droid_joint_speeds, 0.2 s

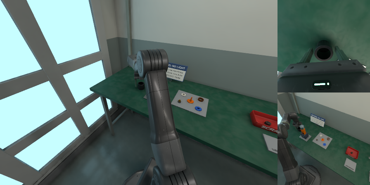R joints -48 48 51 0 81 -165, 538 426 31, 0 0 -100, 54 -84 0, 76. Torso joints 256. Base. Camera -95 49 512, 67 43 -60, 54 -84 0

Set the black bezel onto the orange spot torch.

[0.00, 0.00, 0.00, 0.00, 0.00, 0.00, 0.59, 0.000, 0.000, 0.000, 0.00]
